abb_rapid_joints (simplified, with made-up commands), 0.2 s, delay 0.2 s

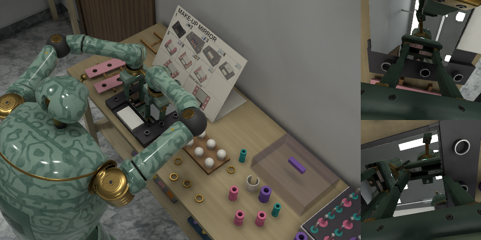R joints 124 17 -108 90 134 -85 107, 555 -32 49, -3 10 -99, -24 -96 -9, 83. L joints 116 22 -98 85 134 -110 -6, 583 104 51, -5 7 -100, -97 24 7, 60. Torso joints 148. Base. Camera -266 -800 1438, 48 37 -79, 62 -79 0
T_ROB_R: MoveAbsJ [124.2,17.1,-108.4,90.2,133.6,-85.0,106.7], v10, fine, tool0;
T_ROB_R: g_MoveTo 83.2;
T_ROB_L: MoveAbsJ [116.2,21.7,-97.9,84.7,133.7,-110.2,-6.4], v10, fine, tool0;
T_ROB_L: g_MoveTo 60.3;
Set_torso [147.7];
Set_base [0.0,0.0,0.0];

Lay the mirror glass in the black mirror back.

T_ROB_R: MoveAbsJ [123.9,18.0,-107.9,91.2,132.8,-83.8,106.5], v20, fine, tool0;
T_ROB_R: g_MoveTo 80.2;
T_ROB_L: MoveAbsJ [115.9,20.9,-97.4,84.5,134.1,-109.2,-6.1], v40, fine, tool0;
T_ROB_L: g_MoveTo 60.2;
Set_base [-0.1,-0.1,0.0];
